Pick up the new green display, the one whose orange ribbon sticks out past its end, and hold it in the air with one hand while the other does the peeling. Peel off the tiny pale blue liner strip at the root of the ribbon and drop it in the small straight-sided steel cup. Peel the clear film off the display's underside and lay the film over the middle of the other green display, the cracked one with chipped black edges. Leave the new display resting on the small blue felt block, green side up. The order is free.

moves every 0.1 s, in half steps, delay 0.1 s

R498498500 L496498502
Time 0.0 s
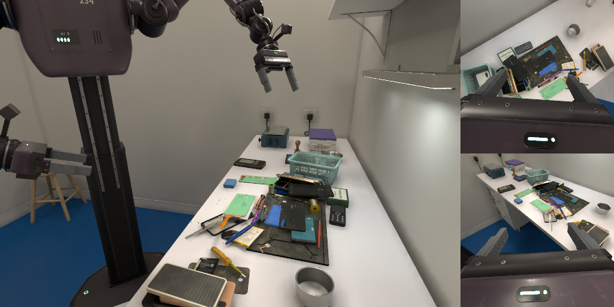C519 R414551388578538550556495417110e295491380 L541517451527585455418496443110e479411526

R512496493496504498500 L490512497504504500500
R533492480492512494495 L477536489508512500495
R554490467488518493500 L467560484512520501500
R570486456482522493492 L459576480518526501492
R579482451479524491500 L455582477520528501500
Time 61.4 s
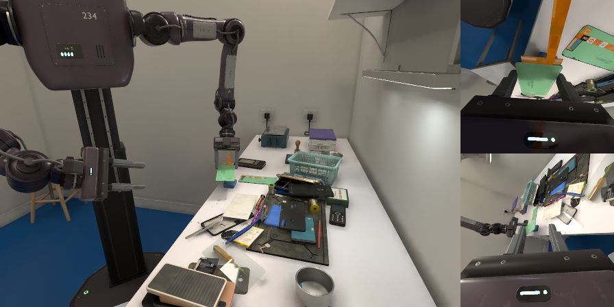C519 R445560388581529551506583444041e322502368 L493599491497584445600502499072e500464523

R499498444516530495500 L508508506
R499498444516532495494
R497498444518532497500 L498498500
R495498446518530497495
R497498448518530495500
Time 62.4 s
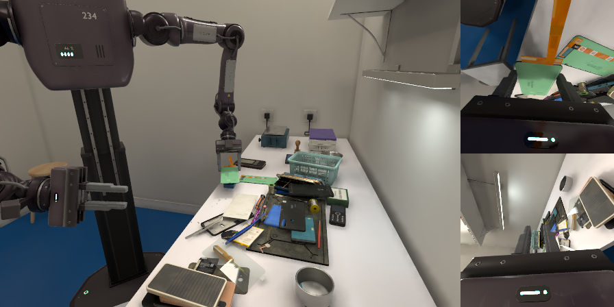C519 R445560362598514511490595471022e312512378 L496601493501583445600500503072e500469523

hold
L498518500498500500500
L498534498
L498534498498498498500
L500526500
R496498500 L498514502
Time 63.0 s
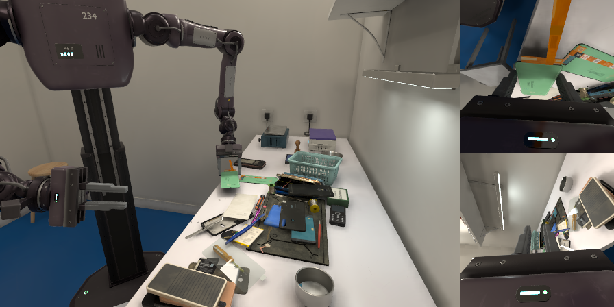C519 R445560362598514511490595471022e312512378 L496607492502583444600500503072e499475523

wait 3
L498498500
hold
hold
L500498500
hold
hold
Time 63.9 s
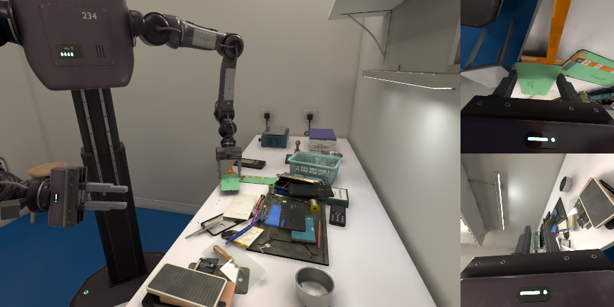C519 R445560362598514512490595471022e312512378 L496609492502583444600500503072e499477523

hold
L498498500500500500513
hold
hold
hold
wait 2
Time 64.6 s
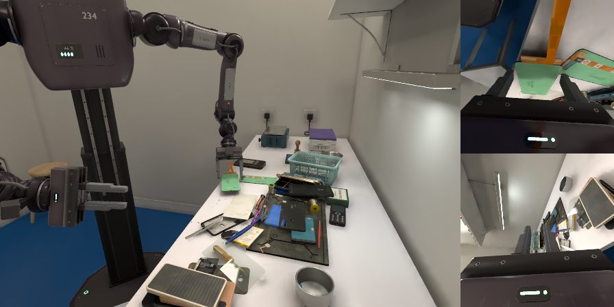C519 R445560362598514512490595471022e312512378 L496609492502583444600500503085e499477523

L498484502
L496458504
L498440500502504498500
L499436486504510494500
L504446464505516488500
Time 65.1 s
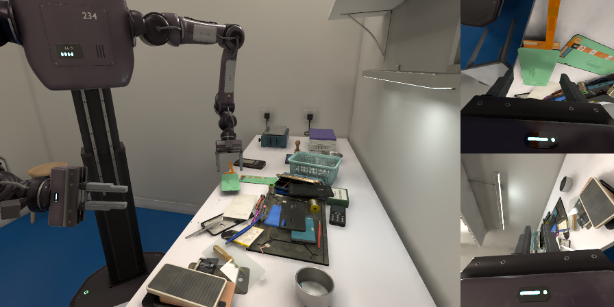C519 R445560362598514512490595471022e312512378 L496599492502583445600498501085e500469523

L505466448507522484500
L506478438509528481500
L508480435511528479500e496476502
L508480433509528479500e494484506
L508480435509528479500
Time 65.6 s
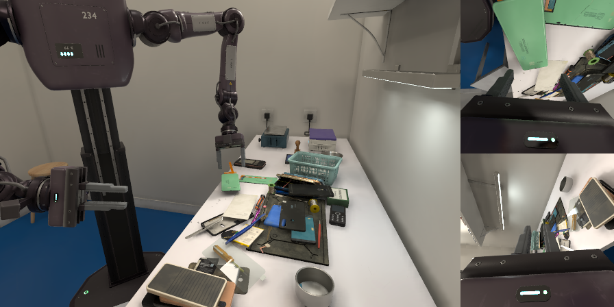C519 R445559362598514512490595471022e312512379 L498591476504587451596483478085e500457522

L506480436511528479500
L508480435511528479500
L508482435509528479500
L508482433509528479500
L508480433511526479500
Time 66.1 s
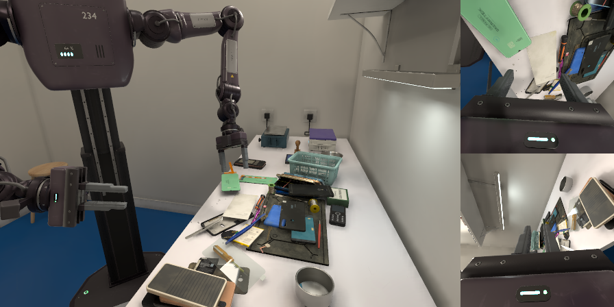C519 R445560362598514511490595471022e312512379 L501587458509590457581468451085e499456523

L508480435511526479500
L506482436509528481500
L504486436511530481500
L504488438511530481500
L504490438511528483500
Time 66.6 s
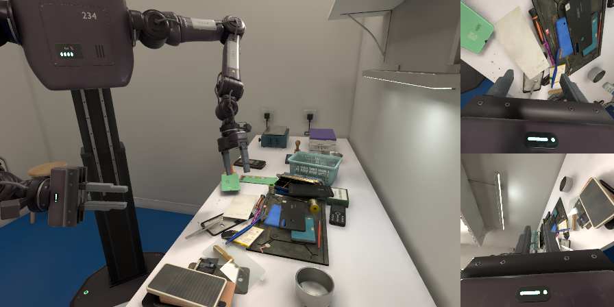C519 R445560362598514511490595471022e312512378 L504582440515592463557461428085e501464521

L503494440511528483500
L499496440511530483500
L499498442513530485500
L499500442513530487500
L497502442513530487500
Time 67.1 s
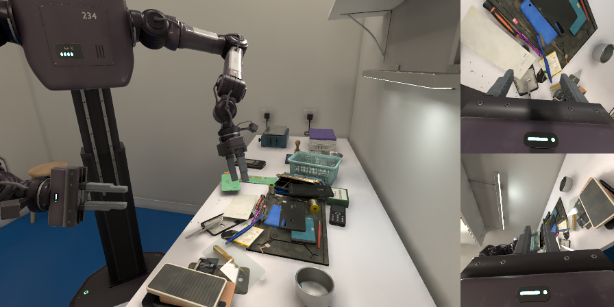C519 R445560362598514511490595471022e312512378 L505581423519593469529464411085e503480513

L495504444513530487500
L493508446513532489500
L493512448513532489500
L493512448513530489500
L493512448513530489500
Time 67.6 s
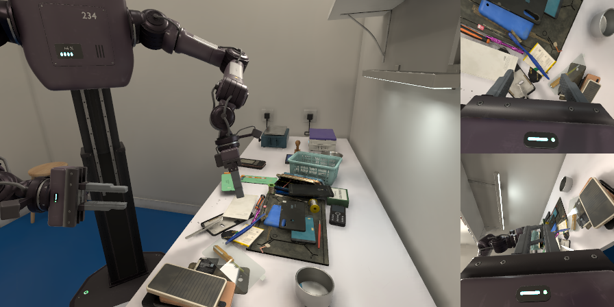C519 R445560362598514511490595471022e312512379 L504584407521595475497475403085e503494498

L493512448515532489500e492524426
L491512448516532491500
L493510448514530491500
L493512450513530489500
L493512448515530489500
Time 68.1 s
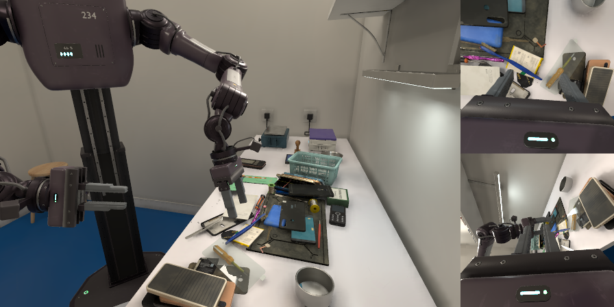C519 R445560362598514511490595471022e312512379 L502588392523596482466490406085e500501479

L493512448516530491500
L493512448514532491500
L493514450513532489500
L495520452513530489500
L495528452514528491500
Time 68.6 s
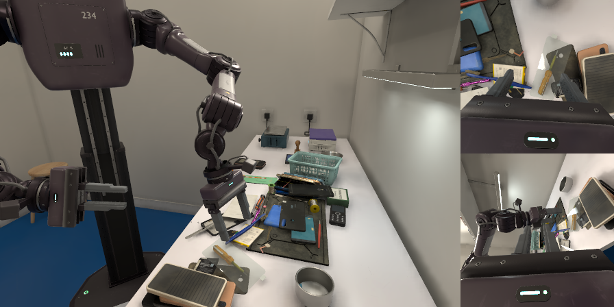C519 R445560362598514511490595471022e312512379 L501593378527595488439507421085e493503460

L496534458512524491500
L494532468508520494500
L497522480504514496500
L500508492
L500500502500500500500
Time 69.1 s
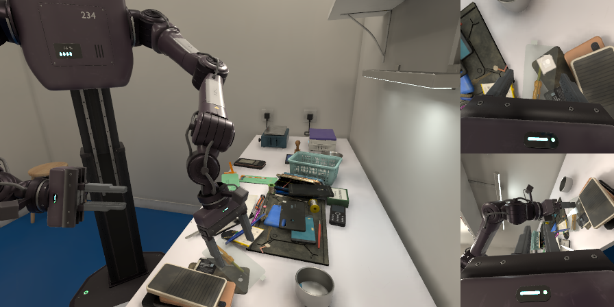C519 R445560362598514512490595471022e312512379 L500601368531595491427518435085e484503445

hold
hold
L496514500500500500497
L496528500500500500496
L496532504
